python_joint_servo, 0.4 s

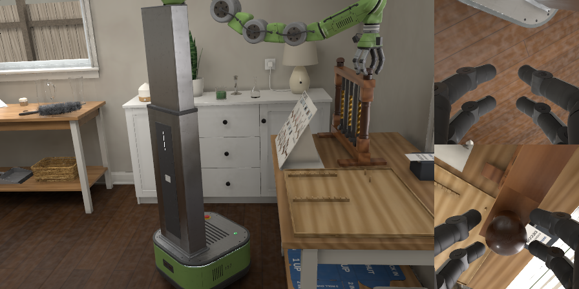R joints 62 55 18 42 113 155 65, 364 -726 1161, -1 1 -100, 98 -22 -1, 46, tips 19 -32 146, 18 30 146, -18 31 146, -18 -31 146. L joints 49 -9 -10 60 144 67 144, 75 287 606, -36 -2 -93, -88 -33 34, 20, tips 18 18 146, 18 -18 146, -18 -18 146, -18 18 146. Torso joints 845. Base. Camera -1099 -1551 1402, 60 74 -31, 77 -64 -5
right.servo_j([1.076, 0.953, 0.316, 0.739, 1.978, 2.709, 1.128])
right.gripper.move(0.046)
right.move_thumb(0.019, -0.032, 0.146)
right.move_index(0.018, 0.030, 0.146)
right.move_middle(-0.018, 0.031, 0.146)
right.move_ring(-0.018, -0.031, 0.146)
left.servo_j([0.851, -0.160, -0.173, 1.052, 2.513, 1.174, 2.512])
left.gripper.move(0.020)
left.move_thumb(0.018, 0.018, 0.146)
left.move_index(0.018, -0.018, 0.146)
left.move_middle(-0.018, -0.018, 0.146)
left.move_ring(-0.018, 0.018, 0.146)
torso.move(0.845)
base.move(0.000, 0.000, 0.000)

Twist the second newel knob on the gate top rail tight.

right.gripper.move(0.080)
right.move_thumb(0.018, -0.048, 0.147)
right.move_index(0.018, 0.048, 0.147)
right.move_middle(-0.018, 0.048, 0.147)
right.move_ring(-0.018, -0.048, 0.147)
left.move_middle(-0.018, -0.019, 0.147)
left.move_ring(-0.018, 0.019, 0.147)
